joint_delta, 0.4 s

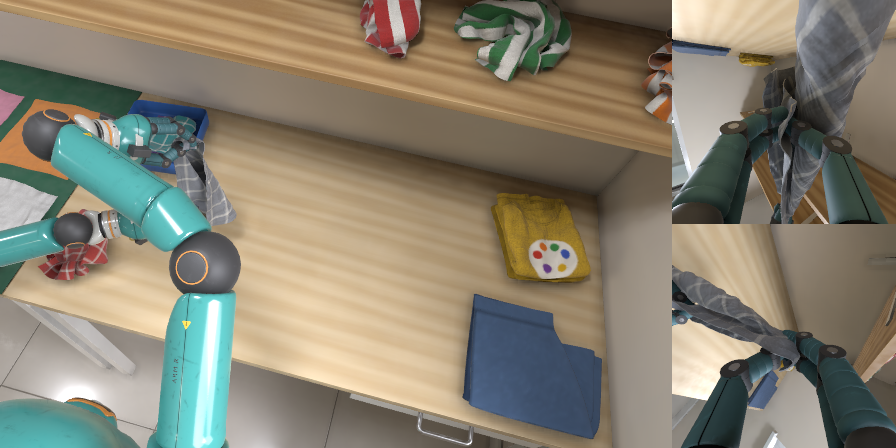R joints 148 30 -85 70 69 -108 87, 620 -25 1171, 64 -46 -61, 59 -22 78, 0, tips 0 -1 144, 12 4 148, -12 3 147. L joints 72 58 -45 111 55 -15 -75, 600 0 968, 54 -84 -10, 84 54 0, 0, tips 0 5 145, 12 -3 146, -12 -2 147. Torso joints 381. Base. Camera 111 -402 1842, 53 9 -84, 25 -97 6

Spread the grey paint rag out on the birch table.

R495543511545499524488500t500527481i500475483m500476486 L536536494513538446464501t500471481i500524486m500524486
